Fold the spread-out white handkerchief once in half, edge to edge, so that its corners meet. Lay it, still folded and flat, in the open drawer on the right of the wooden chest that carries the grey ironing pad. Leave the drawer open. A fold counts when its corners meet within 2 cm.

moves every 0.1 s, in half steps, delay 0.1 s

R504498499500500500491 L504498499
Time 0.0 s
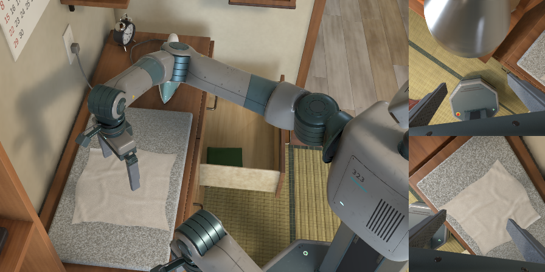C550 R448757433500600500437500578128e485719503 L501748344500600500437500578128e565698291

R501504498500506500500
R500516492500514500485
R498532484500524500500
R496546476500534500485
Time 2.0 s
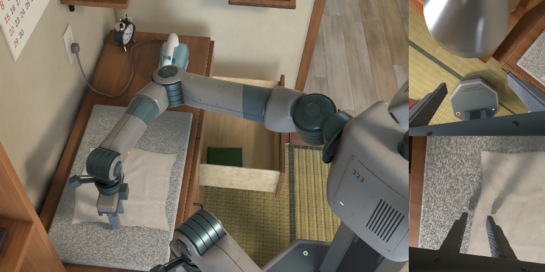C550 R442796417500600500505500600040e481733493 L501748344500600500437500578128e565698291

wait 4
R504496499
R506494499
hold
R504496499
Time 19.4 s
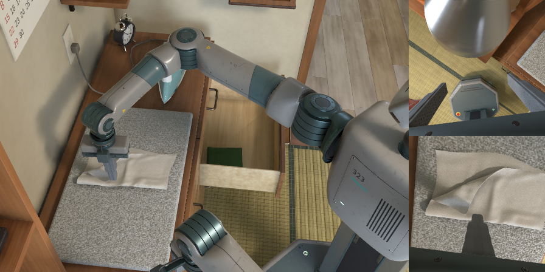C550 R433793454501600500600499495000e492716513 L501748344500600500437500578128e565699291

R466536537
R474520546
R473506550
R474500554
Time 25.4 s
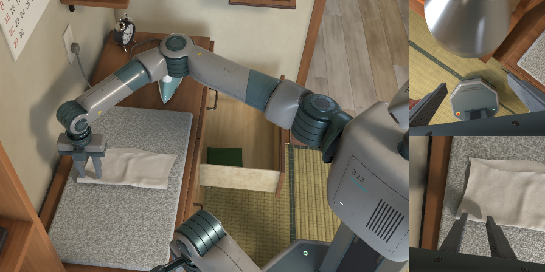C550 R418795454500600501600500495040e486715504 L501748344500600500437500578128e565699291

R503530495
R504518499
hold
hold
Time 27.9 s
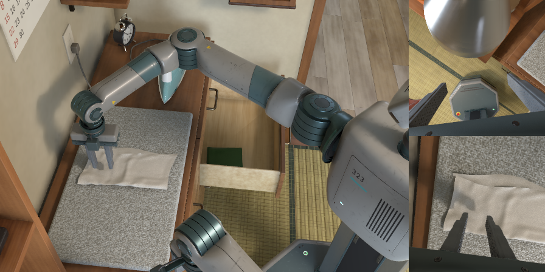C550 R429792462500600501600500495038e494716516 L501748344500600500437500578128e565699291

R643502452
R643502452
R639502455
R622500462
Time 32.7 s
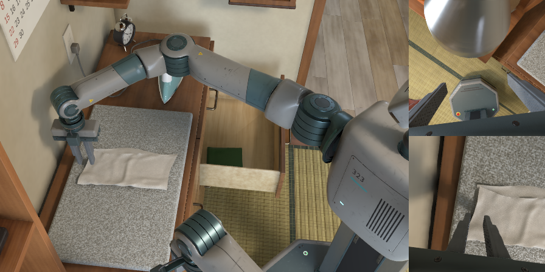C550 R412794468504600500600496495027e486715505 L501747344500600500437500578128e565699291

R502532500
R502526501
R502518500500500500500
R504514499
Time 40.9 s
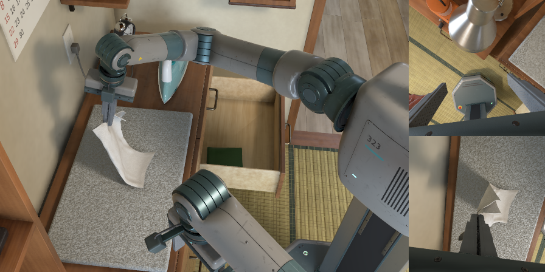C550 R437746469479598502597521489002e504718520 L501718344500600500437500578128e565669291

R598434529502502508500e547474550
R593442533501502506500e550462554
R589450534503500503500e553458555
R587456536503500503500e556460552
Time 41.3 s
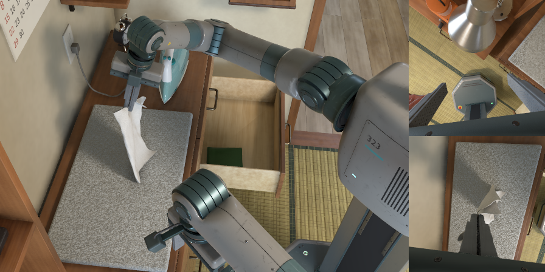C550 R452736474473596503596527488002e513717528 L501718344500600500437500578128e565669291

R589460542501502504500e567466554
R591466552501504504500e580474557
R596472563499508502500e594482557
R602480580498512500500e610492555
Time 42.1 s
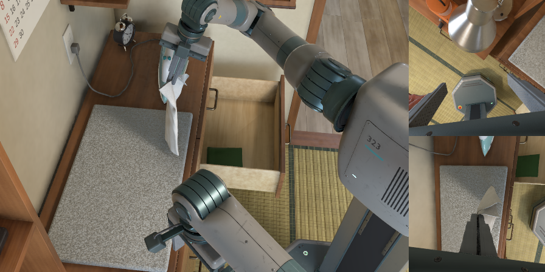C550 R482729495470595503593530480002e544713545 L501718344500600500437500578128e565669291

R606510606496518499500e659530517
R607518599496520499500e658536504
R605526592496522499500e653536493
R597532577496532499500e644524489
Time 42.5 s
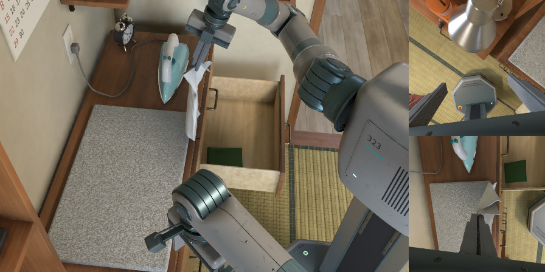C550 R498732512471596503591529470002e570718549 L501718344500600500437500578128e565669291

R588536565493540498500
R581540554493546496500
R577544547491548496500
R578550542490550494500
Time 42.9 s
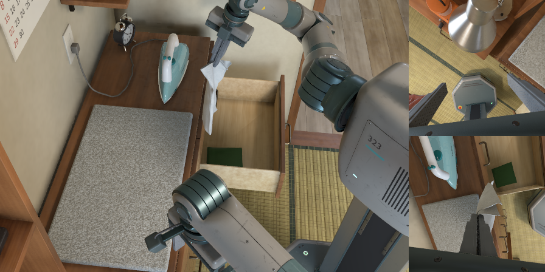C550 R512738522473596505583526450002e591723546 L501718344500600500437500578128e565669291

R578552541491552496500
R579554536491550496500
R576554533491550496500e591518459
R570554526491550496500e592502463
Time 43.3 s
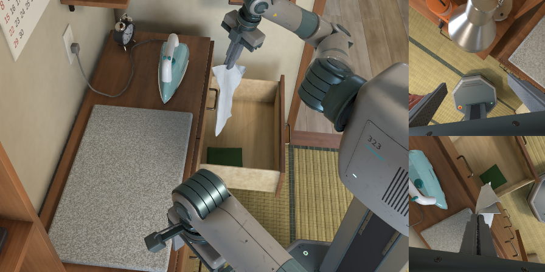C550 R524747528477597507566521428002e606730540 L501718344500600500437500578128e565669291

R565554523490550494500
R562554516492550494500
R556554511496550493500
R553556506498550490500
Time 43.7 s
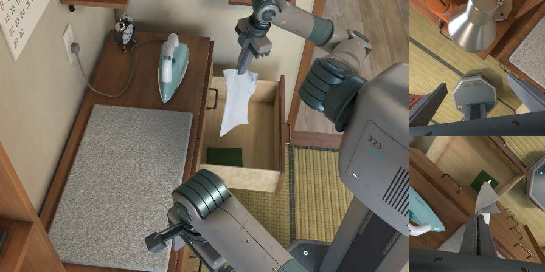C550 R534756532482598508544515412002e619731534 L501718344500600500437500578128e565669291

R547556499499550488500
R544556493499550488500e518520479
R538556488499550488500e520500489
R540556486499550488500e518502487
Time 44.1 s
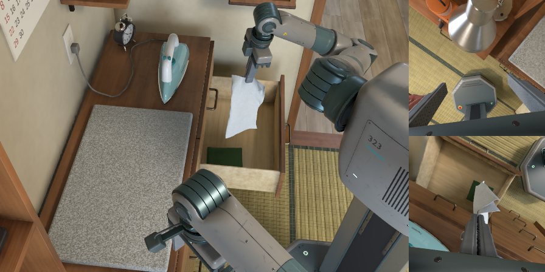C550 R541765532491599511519512403002e624735529 L501718344500600500437500578128e565669291

R537554485500548490500e511512485
R532546486500542492500
R524534490501532494500
R515520494501520496500
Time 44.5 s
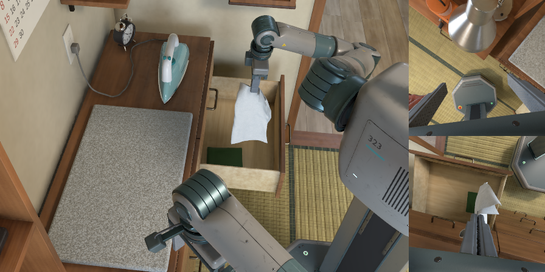C550 R547774530499599512494512401002e626737527 L501718344500600500437500578128e565669291

hold
hold
R504498499
hold
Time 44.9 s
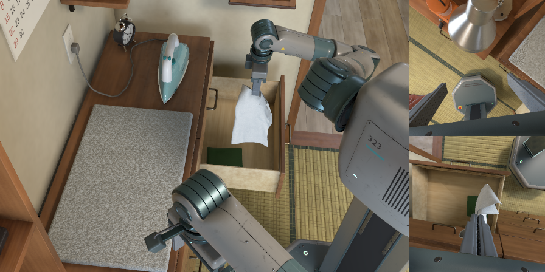C550 R548776529502599512488512401002e626739525 L501718344500600500437500578128e565669291

hold
hold
hold
hold
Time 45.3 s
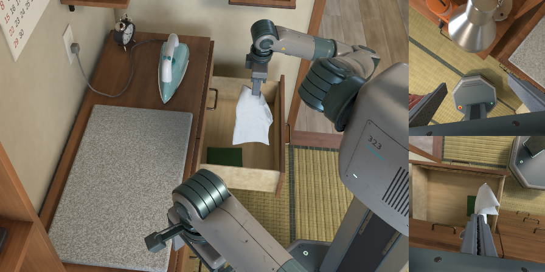C550 R548776529502599512488512401002e626739525 L501718344500600500437500578128e565669291

hold
hold
hold
hold
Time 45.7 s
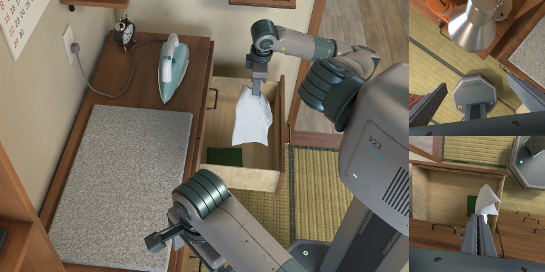C550 R548776529502599512488512401002e626739525 L501718344500600500437500578128e565669291

hold
hold
hold
hold
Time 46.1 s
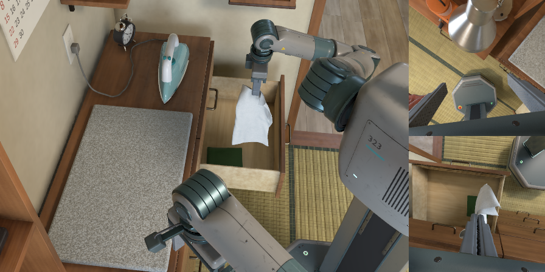C550 R548776529502599512488512401002e626739525 L501718344500600500437500578128e565669291

hold
hold
hold
hold
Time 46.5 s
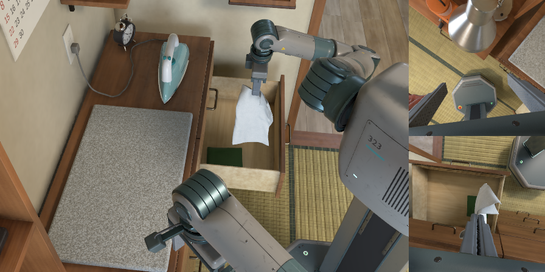C550 R548776529502599512488512401002e626739525 L501718344500600500437500578128e565669291

hold
hold
hold
hold
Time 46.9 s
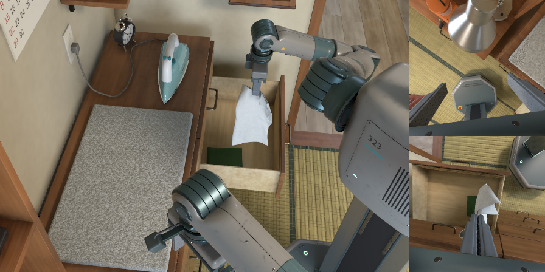C550 R548776529502599512488512401002e626739525 L501718344500600500437500578128e565669291

hold
hold
hold
hold
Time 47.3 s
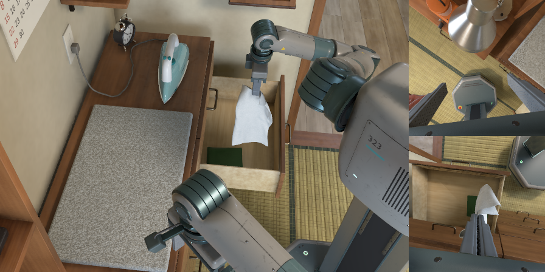C550 R548776529502599512488512401002e626739525 L501718344500600500437500578128e565669291

hold
hold
hold
hold
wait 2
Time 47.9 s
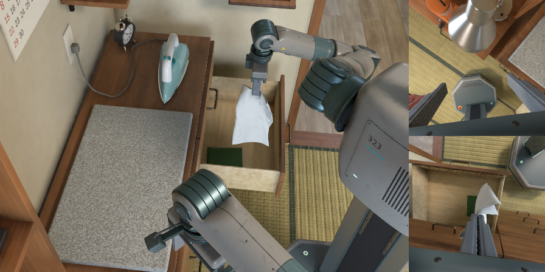C550 R548776529502599512488512401002e626739525 L501718344500600500437500578128e565669291

hold
hold
hold
hold
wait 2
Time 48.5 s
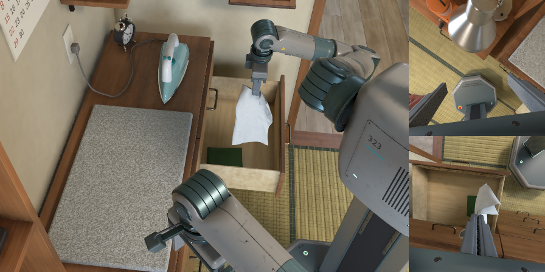C550 R548776529502599512488512401002e626739525 L501718344500600500437500578128e565669291

hold
hold
hold
hold
hold
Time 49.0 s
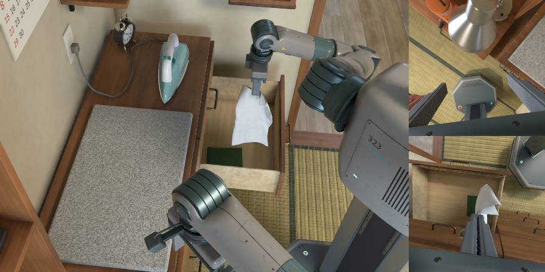C550 R548776529502599512488512401002e626739525 L501718344500600500437500578128e565669291

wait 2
R502504500 L504502499
R502514500e498518500 L504514499e499514502
R502530500e498534500 L502528500e499530502
R502544500e498548500 L502544500e499546502
R502558500e500556498 L502556500e498556500
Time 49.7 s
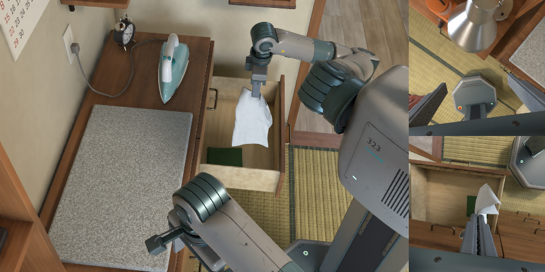C550 R548779529502599512488512401002e626741525 L501721344500600500437500578128e565671291

R502564500e501560496 L504564499e498562500
R504562499e501560496 L504562499e500562500
R504556499e500558498 L504558499e498558500
R502554500e498556500 L504554501e499556502
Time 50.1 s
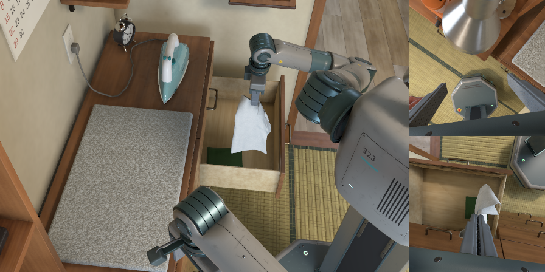C550 R548789529502599512488512401002e626750525 L501731344500600500437500578128e565680291

R502554501e498556500 L504554501e499556502
R502554501e498556500 L502554501e499556502
R502552500e499554502 L502552500e499554502
R502554500e498556500 L502554500e499556502
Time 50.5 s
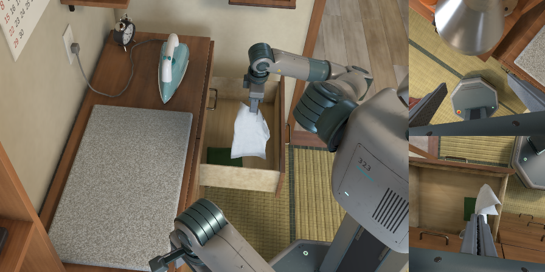C550 R548798529502599512488512401002e627759524 L501740344500600500437500578128e565689291

R502552500e499554502 L504552499e499554502
R502552500e498556500 L504552499e499556502
R502550500e499554502 L504550499e499554502
R502552500e498556500 L502552500e499554502
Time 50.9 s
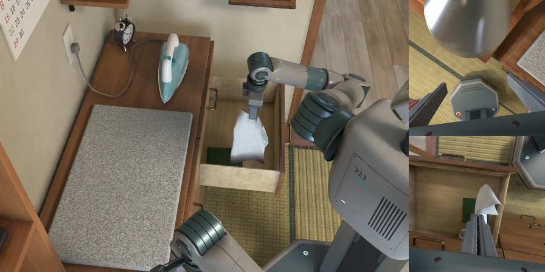C550 R548807529502599512488512401002e626768525 L501749344500600500437500578128e565698291

R502550500e499554502 L502550500e499552502
R502542500e495550505 L502542500e499548502
R502528500e496536507 L504526499e499534502
hold
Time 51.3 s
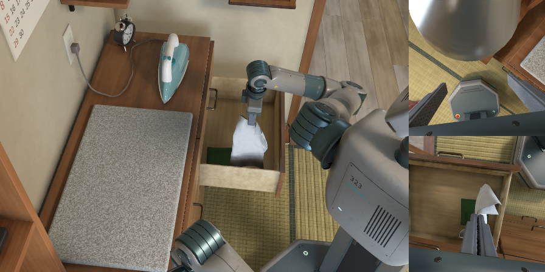C550 R548815529501599512488512401002e626776525 L501757344500600500437500578128e565706291

hold
R504500501
hold
hold
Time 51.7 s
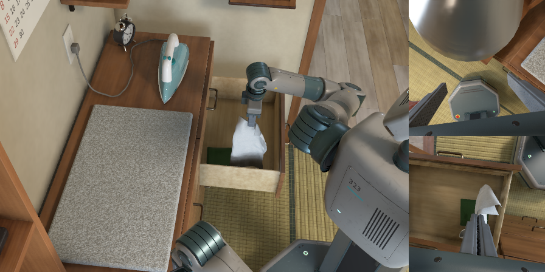C550 R548816529502599512488512401002e626779525 L501757344500600500437500578128e565708291

L502500501
hold
R502500501
R507508513498500500500
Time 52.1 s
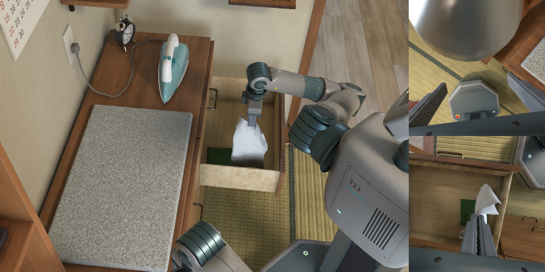C550 R548816529502599512488512401002e626779525 L501758344500600500437500578128e565709291

R513516528494498501500
R516528550490498502500
R519536567488498503500
R517542584486500503500
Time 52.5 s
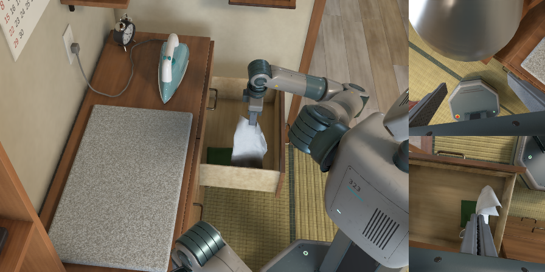C550 R549819534501600508489508401002e629778524 L501758344500600500437500578128e565709291

R515546593486500503500
R513552596486500501500e497502503
R513556594486500501500e487506505
R512562592486500501500
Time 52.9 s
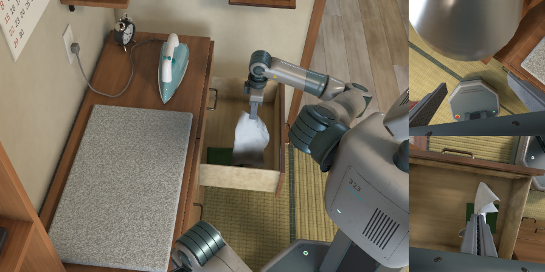C550 R552827549500600499489499401002e631777523 L501758344500600500437500578128e565709291

R512566590486500503500
R511570586486500503500
R510574584486500503500
R509578580486500501500
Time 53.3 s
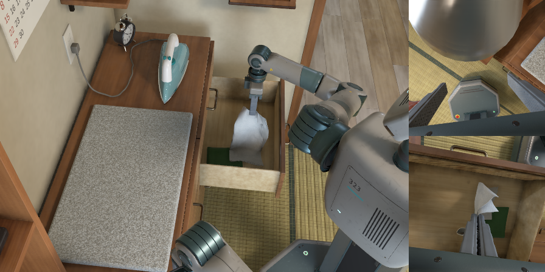C550 R553838563499600490489490401002e627778525 L501758344500600500437500578128e565709291

R508580576488500501500e446516522
R508584572488500501500e439518521
R509586570490500502500e433518523
R508588566490500502500e429516522
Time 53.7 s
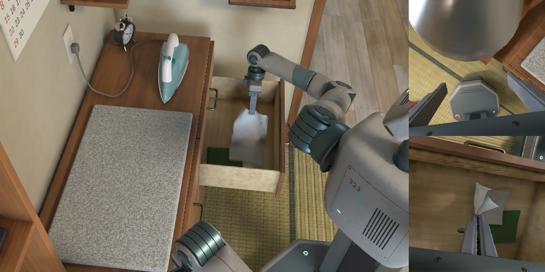C550 R554851575498598482490482402002e619780529 L501758344500600500437500578128e565709291

R507588560492500502500e425516521
R505584554
R506582550498500499500
R505580546498500499500
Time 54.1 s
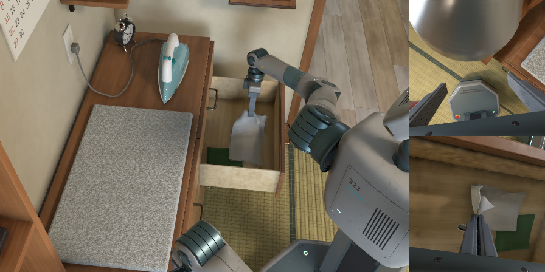C550 R555865585497597477490477403002e607782532 L501758344500600500437500578128e565709291

R505576544
R503566536498500500500
R503550528
R502530516
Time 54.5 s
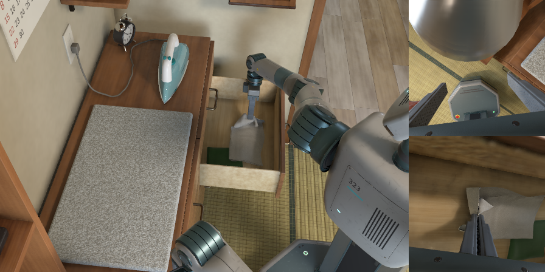C550 R556877592497597475489474404002e594783536 L501758344500600500437500578128e565709291

hold
hold
hold
hold
hold
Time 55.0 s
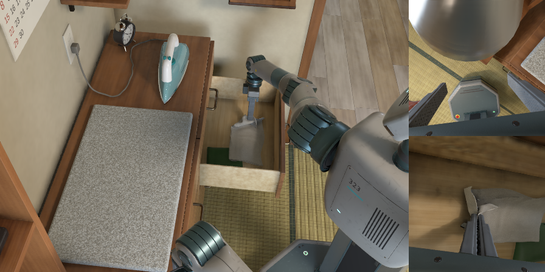C550 R557880593497597475489475404002e588783537 L501758344500600500437500578128e565709291

hold
R500498500
R498500499
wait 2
R502498500
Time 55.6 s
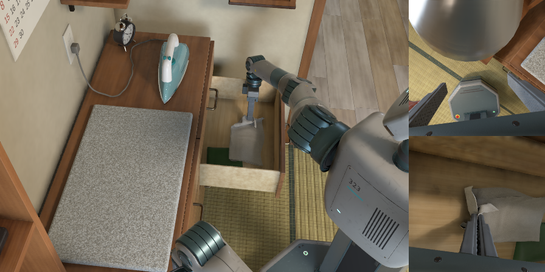C550 R556880593497597475490475404002e587783537 L501758344500600500437500578128e565709291

hold
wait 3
R502500508502500500500
R504502517504500499500
R505506528508500498500
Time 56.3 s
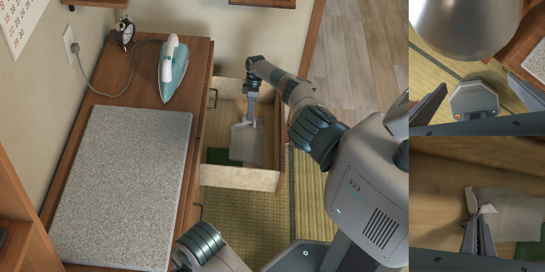C550 R556880594497597476489476404002e587783537 L501758344500600500437500578128e565709291

R504512534510500500500
R505518536512500499500
R504520532514498499500
R504520524514498499500
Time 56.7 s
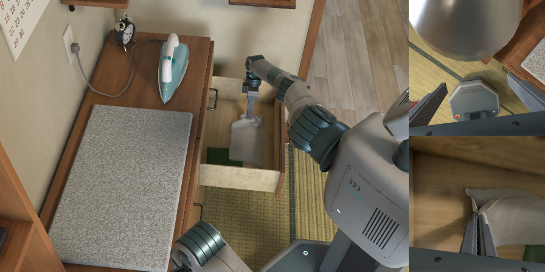C550 R557883599498598481489480403002e582782538 L501758344500600500437500578128e565709291

R502516518512500499500
R504512509
hold
hold
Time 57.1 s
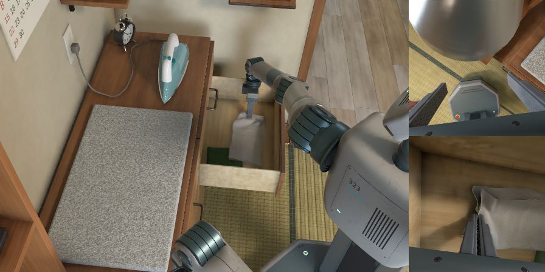C550 R557885602499599486489486402002e581783538 L501758344500600500437500578128e565709291

hold
hold
hold
R501496504504500499510
R502492508506500501527
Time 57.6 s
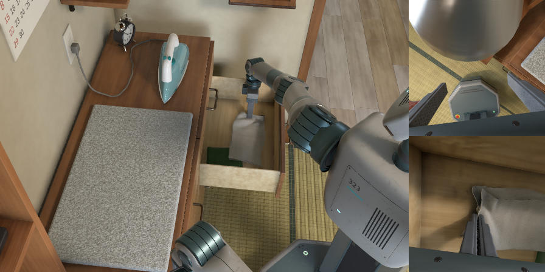C550 R557886602499599487489487401008e581783538 L501758344500600500437500578128e565709291

R503478514508500500500e533504494
R505462513510500500509e552502493
R507438504510500500500
R511420487510500500497
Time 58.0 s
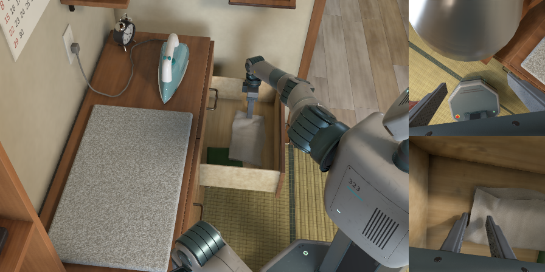C550 R557882604499600491489491401038e586783537 L501758344500600500437500578128e565709291

R519422452508500500500
R526434422506500501497e635506454
R530446398506500501500e626530434
R532452389e613536425
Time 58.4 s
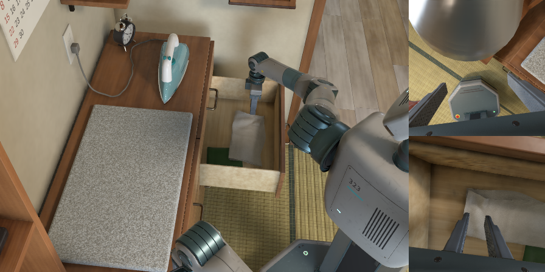C550 R560871597500600497489497401032e606782533 L501758344500600500437500578128e565709291

R529460400504500501500e590530432
R526468420e568516448 L502498500
R518480446
R509490471498500500497
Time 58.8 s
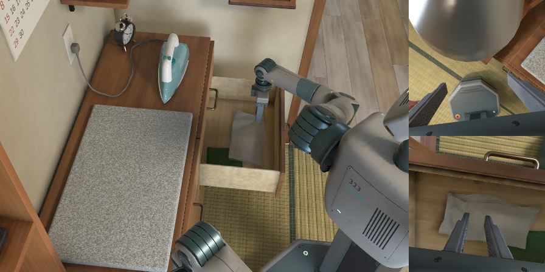C550 R564864582500600500489500401032e622787522 L501758344500600500437500578128e565709291

hold
hold
R501498498500500500500
hold
hold
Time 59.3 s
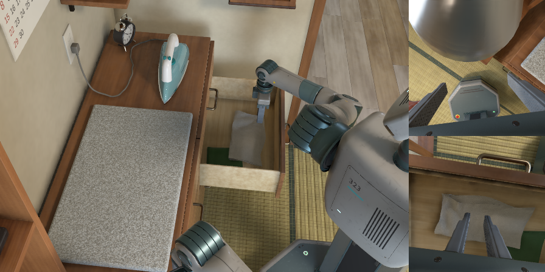C550 R565864579500600500489500401029e625787520 L501758344500600500437500578128e565709291

hold
R498478490500500500515e499510494
R493454481500500500539e501516487
R488426468e508508490
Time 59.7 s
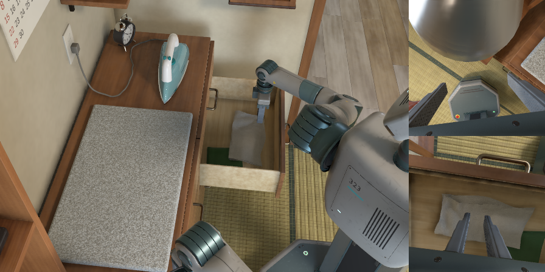C550 R565863579500600500489500401037e625787520 L501758344500600500437500578128e565709291

R486406458500500500525e514492497
R486394452e517480504
R483388449498500500523e517474510
R483386447e512470516
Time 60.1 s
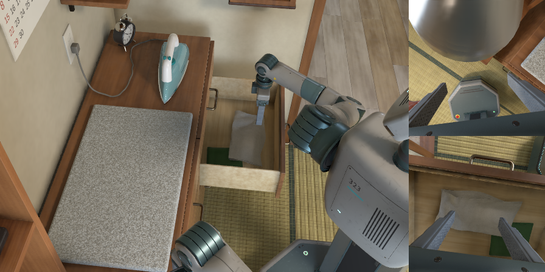C550 R562850573500600501489501401093e627787518 L501758344500600500437500578128e565709291

R483388449498500499512e507470519
R485402456
R487424464
R493452479
